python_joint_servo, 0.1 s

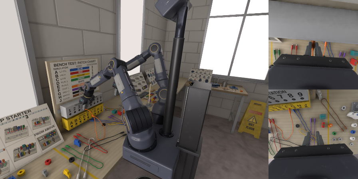R joints -8 24 -2 104 -31 42 25, 504 -202 261, 26 0 -97, 0 -100 0, 20. L joints -41 66 -43 74 20 35 6, 642 38 178, 38 0 -92, 0 -100 0, 11. Torso joints 583. Base. Camera -182 680 679, 47 -82 -32, -86 -51 4
right.servo_j([-0.139, 0.423, -0.035, 1.809, -0.534, 0.740, 0.430])
right.gripper.move(0.020)
left.servo_j([-0.719, 1.146, -0.744, 1.285, 0.358, 0.607, 0.101])
left.gripper.move(0.011)
torso.move(0.583)
base.move(0.000, 0.000, 0.000)

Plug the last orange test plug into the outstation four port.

right.servo_j([-0.140, 0.421, -0.036, 1.811, -0.535, 0.739, 0.432])
left.servo_j([-0.726, 1.143, -0.748, 1.295, 0.355, 0.597, 0.103])
left.gripper.move(0.026)
